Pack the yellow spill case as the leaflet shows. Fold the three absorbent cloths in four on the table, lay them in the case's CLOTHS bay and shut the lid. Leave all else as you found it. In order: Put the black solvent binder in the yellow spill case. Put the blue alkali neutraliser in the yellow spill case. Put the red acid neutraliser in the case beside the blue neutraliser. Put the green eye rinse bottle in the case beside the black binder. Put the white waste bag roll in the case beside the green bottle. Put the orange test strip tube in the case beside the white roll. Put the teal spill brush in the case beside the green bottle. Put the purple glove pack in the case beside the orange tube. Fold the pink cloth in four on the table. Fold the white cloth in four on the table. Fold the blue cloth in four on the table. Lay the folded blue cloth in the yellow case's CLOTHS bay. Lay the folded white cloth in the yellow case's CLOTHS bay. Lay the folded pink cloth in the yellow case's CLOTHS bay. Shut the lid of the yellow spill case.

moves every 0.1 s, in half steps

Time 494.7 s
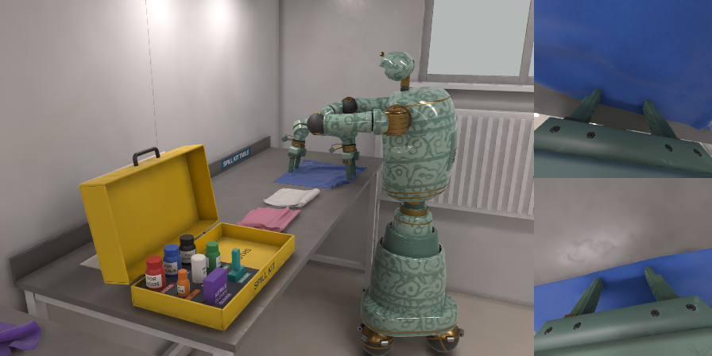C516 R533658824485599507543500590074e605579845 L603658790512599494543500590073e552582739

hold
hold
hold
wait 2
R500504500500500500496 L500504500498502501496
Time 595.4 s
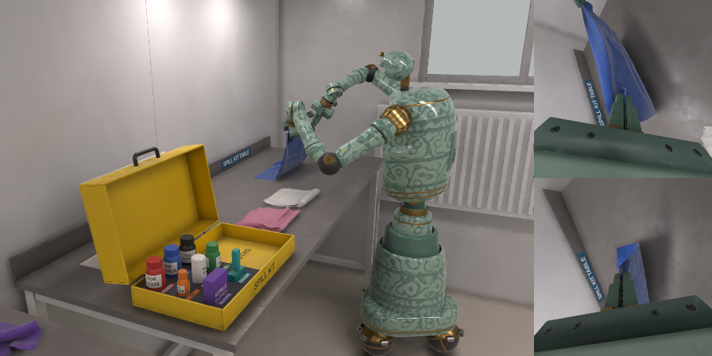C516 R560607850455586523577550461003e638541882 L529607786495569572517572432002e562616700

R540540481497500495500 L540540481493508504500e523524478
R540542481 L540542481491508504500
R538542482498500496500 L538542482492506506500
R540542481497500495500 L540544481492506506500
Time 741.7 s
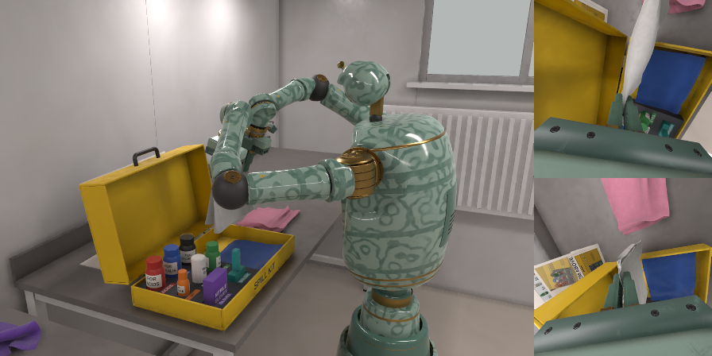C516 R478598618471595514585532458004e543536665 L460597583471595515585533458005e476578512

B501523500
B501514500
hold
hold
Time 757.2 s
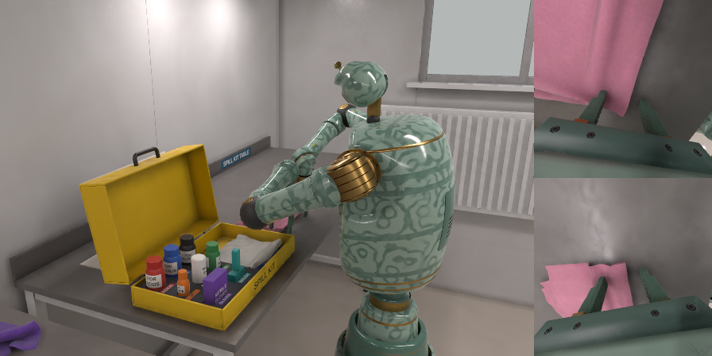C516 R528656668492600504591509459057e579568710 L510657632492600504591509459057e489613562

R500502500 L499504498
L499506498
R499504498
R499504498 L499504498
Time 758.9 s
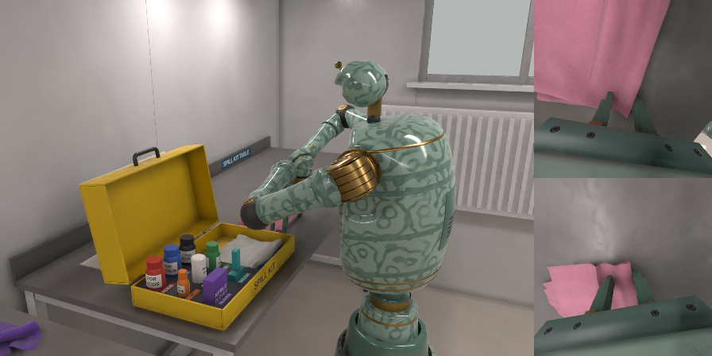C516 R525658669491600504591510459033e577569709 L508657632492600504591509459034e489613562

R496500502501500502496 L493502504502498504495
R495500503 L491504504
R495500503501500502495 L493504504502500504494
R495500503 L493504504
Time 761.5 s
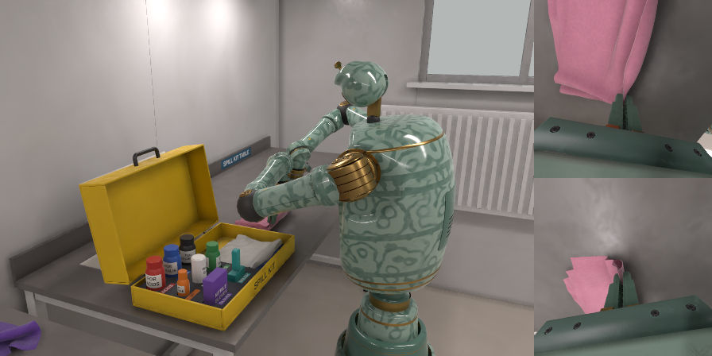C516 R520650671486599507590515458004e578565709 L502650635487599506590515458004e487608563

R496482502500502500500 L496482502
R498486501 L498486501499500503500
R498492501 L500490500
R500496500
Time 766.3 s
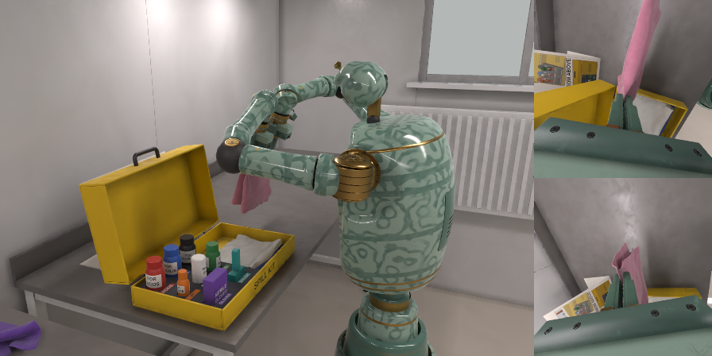C516 R499595661473595514586531459004e572538696 L481595625473595514586530459004e475568552

R495498489 L497498488
R489498477 L491498478
R484498463 L483498466
R481498456 L480498459
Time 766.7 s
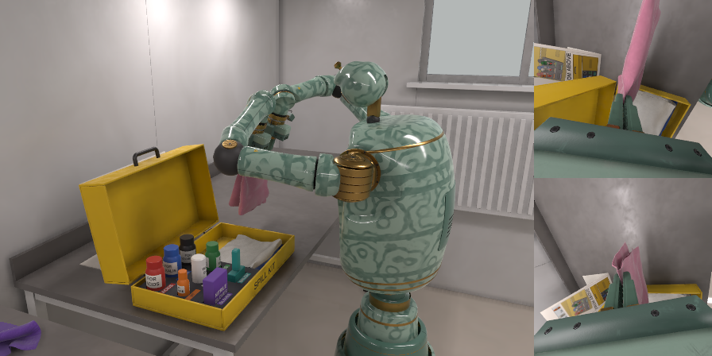C516 R496595655473595514586531459004e568537694 L479595619473595514586531458004e474568548

R479498452 L479498452500498500500
R478498451 L478498451
R475498450 L477498449
R476498452 L478500451
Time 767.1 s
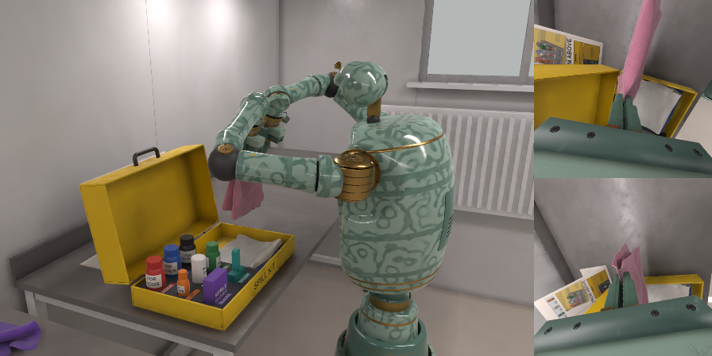C516 R491595645473595514586531459004e559535687 L474595609473595514586531459004e471568537

R478498451 L476500452
R478498451 L476498452
R478498451501498502500 L477498449
R478498451 L478498451
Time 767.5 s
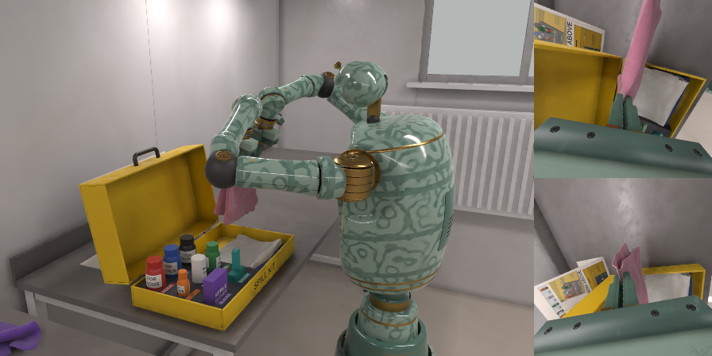C516 R486595634472595514586531460004e552535679 L468595598473595514586531459004e471570526

R477500449 L478498451
R475500450 L476498452501498502500
R476498452 L475500450
R478498451 L477500449
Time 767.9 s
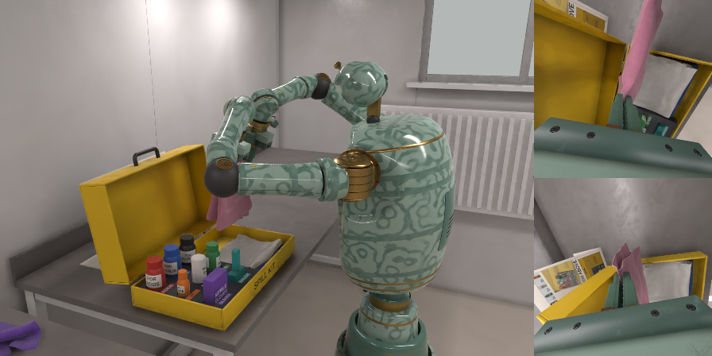C516 R480595624472595515586531460004e545535670 L463595587472595514586532460004e471571515

R478500451 L478500451
R476500452498500501500 L476500452
R475500450 L476500452
R476500452 L476500452
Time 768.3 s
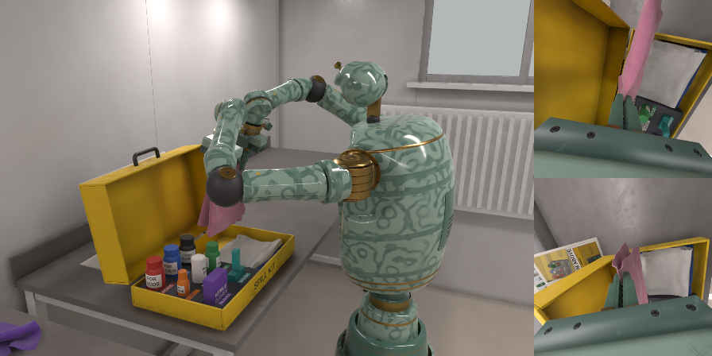C516 R475595613473595514586531459004e539536660 L458595577472595514586531460004e474574505

R479500457 L479498457
R482500464 L484500463e509512473
R488500475 L489500474e506514481
R491498482 L491500482
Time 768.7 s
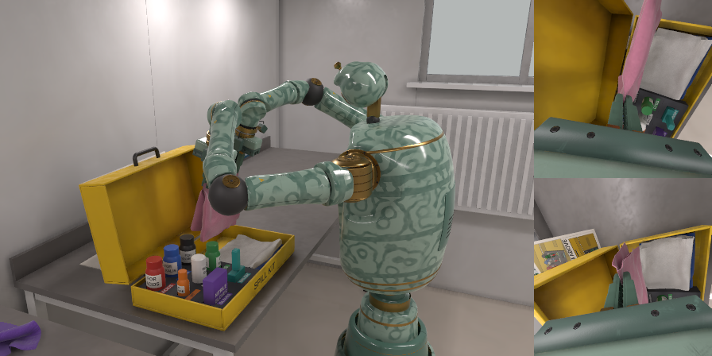C516 R471595606472595514586531460004e536538651 L454595570472595514586531460004e476576498

R497498490 L495498489498500501500
hold
hold
hold
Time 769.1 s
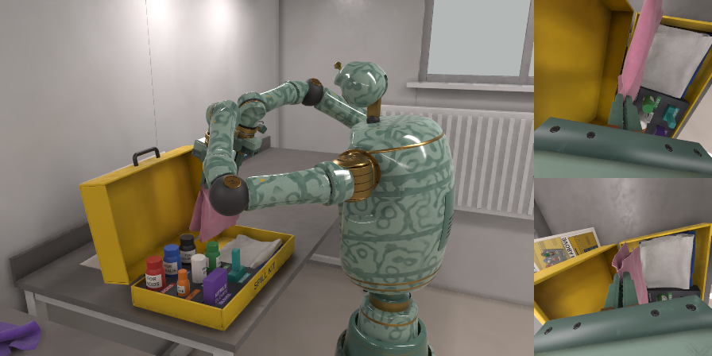C516 R471595605472595514586531460004e535538650 L454595569472595514586531460004e476576497

hold
R500506500 L500506500
R500512500 L501514502
R500520500 L501522502
R500528500 L502526499
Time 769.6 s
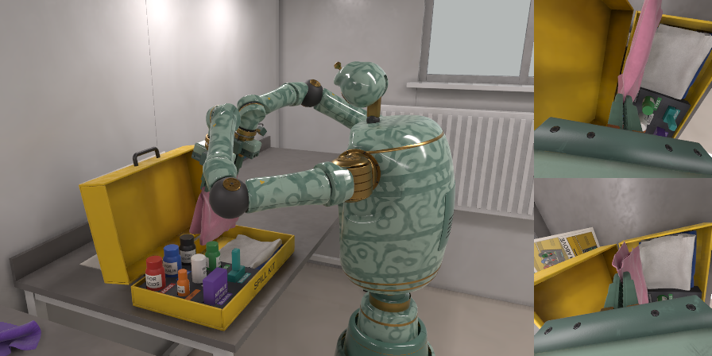C516 R471598605472595514586531459004e535539650 L453598569472595514586531460004e476578497

R500530500 L502530499
R500530500 L500532500
R501530502 L500530500
R498530501 L498528501
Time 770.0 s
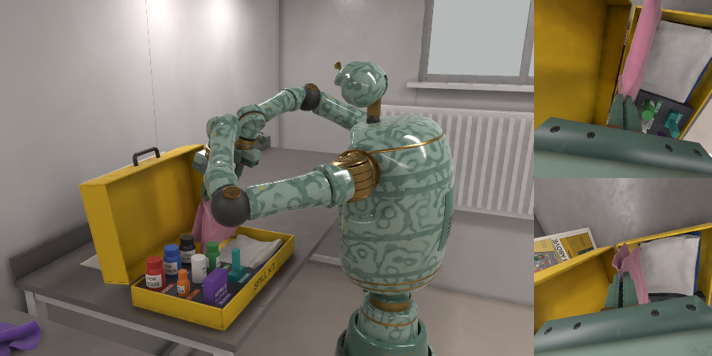C516 R470605605472595514586531460004e533542651 L453605569472595514586531460004e477583496

R490522503 L492522502
R481514503 L481516503
R475508503501500502500 L475508503
R470504503 L470504503
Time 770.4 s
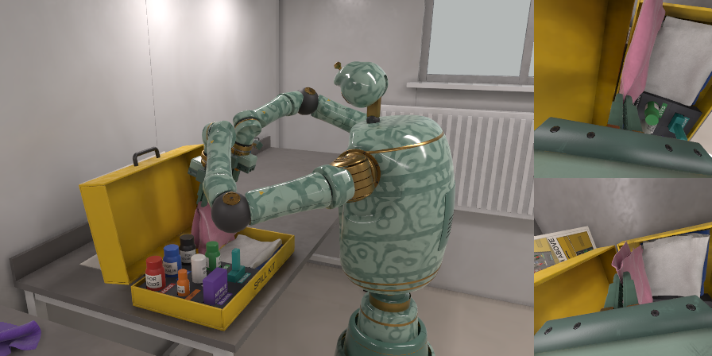C516 R467609606472595514586531460004e531546650 L450609570472595514586531460004e477586497

R469502504501500502500 L469502504501500502500
R469504504502500504500 L470504503
R475508503 L477508503
R485516501 L485516501501500502500
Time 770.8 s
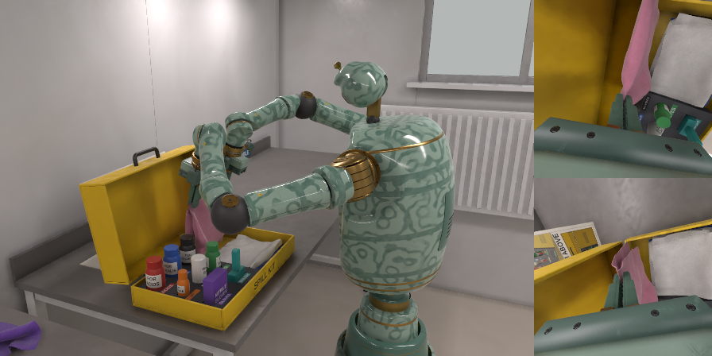C516 R460610607471595515586533460004e530549646 L443610571472595514586532460004e476588499

R499520498 L497520499e504524500
R509520496 L507522496
R518516491 L519518493
R525512488 L527512487
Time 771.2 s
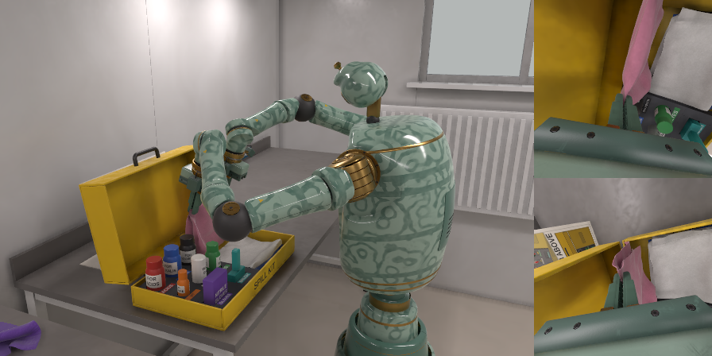C516 R461615606471594515586533460004e529550647 L444615570471595514586532460004e478593498

R529510486 L529508486
R531510485 L529510486
R529512486499500498500 L529512486
R527512487 L527514487499500498500
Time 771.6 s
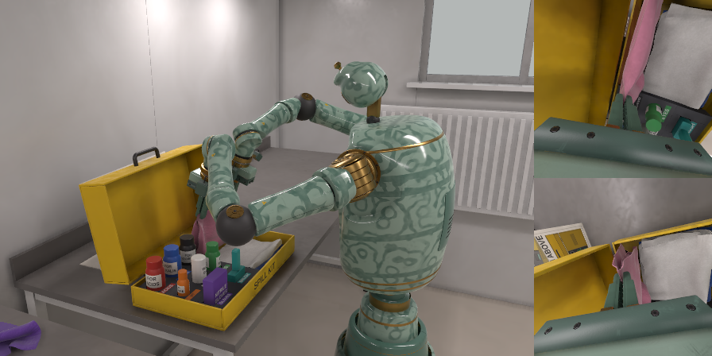C516 R467617603471595515586533460004e529550648 L450617567471595515586533460004e480593493

R528516489499500498500 L527516487498500496500
R528518489498500496500 L528518489
R526518489 L528518489498500496500
R525518488498500496500 L527518487498500496500
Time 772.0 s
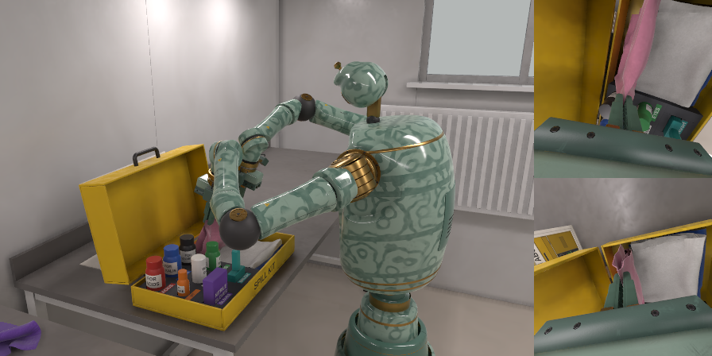C516 R473621600473595514586531460004e529551649 L456621564473595514586531460004e482593489

R526520489498500496500 L526520489498500496500
R526520489498500496500 L524520490498500496500
R526520489498500496500 L524522490498500496500
R526520489498500496500 L524520490498500496500
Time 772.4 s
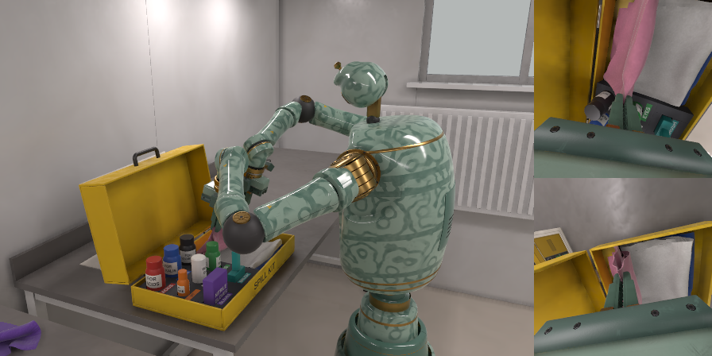C516 R478626598475596512587528459004e529552650 L461626562475596513587528459004e484594486

R526522489498500496500 L525520488498500496500
R524522490498500496500 L524520490498500496500
R523522489498500496500 L524522490498500496500
R523520489498500496500 L524522490498500496500
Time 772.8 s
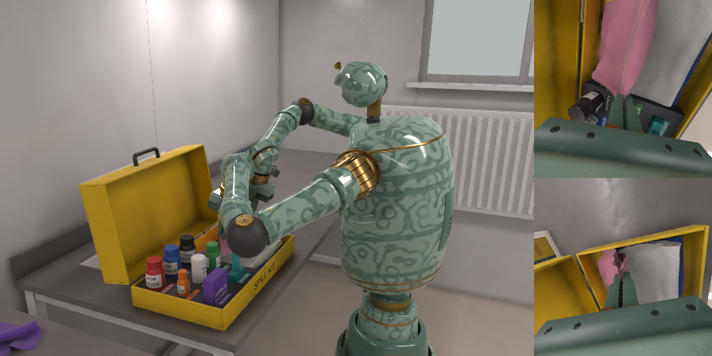C516 R483631596478597511588525459004e528555650 L466631560478597511588525459004e486595484

R524520490 L523522489498500496500
R524520490498500496500 L526522489497500495500e511512490
R526522489 L526520489
R524522490498500496500 L524520490498500496500
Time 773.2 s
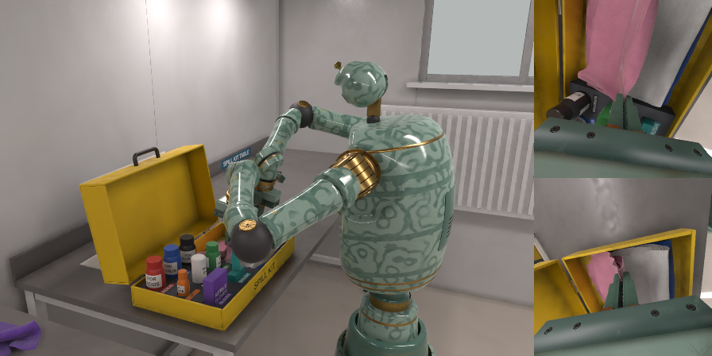C516 R488635593480597510588522458004e528557649 L472636557480598510588522459004e489597481

R525522492498500496500 L524522490498500496500
R525522492498500496500 L524522490497500495500
R524522490497500495500 L524520490
R524520490497500495500 L524520490498500496500
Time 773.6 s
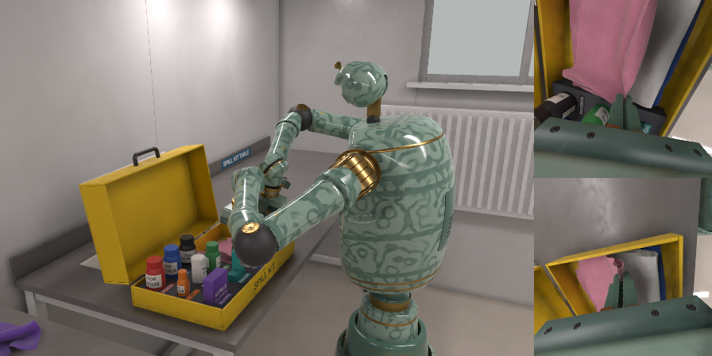C516 R493640591483598509589519458004e527560649 L476640555483598509589519458004e491598479

R522518491498500496500 L523520493497500495500
R519514493498500496500 L519516493
R515512495 L515512495499500498500
R512508497499500498500 L511508495499500498500
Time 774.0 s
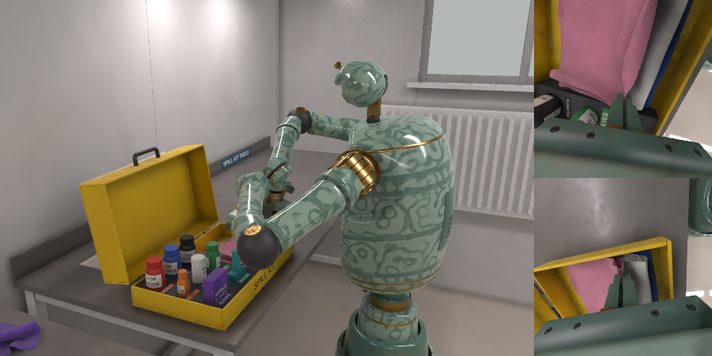C516 R497644590486599507589516458004e526562649 L481644554486599507589516458004e492599478

hold
R502500499
hold
hold
R502500499500500500519 L501498502500500500519
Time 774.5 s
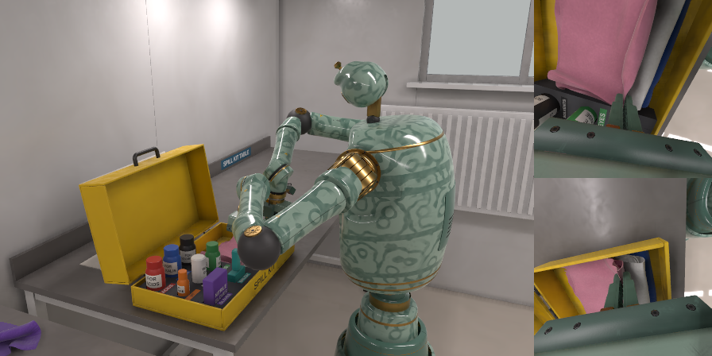C516 R498644589486599507589516458004e526563649 L481645553486599507590515458004e492599478

hold
hold
L502500499
hold
hold
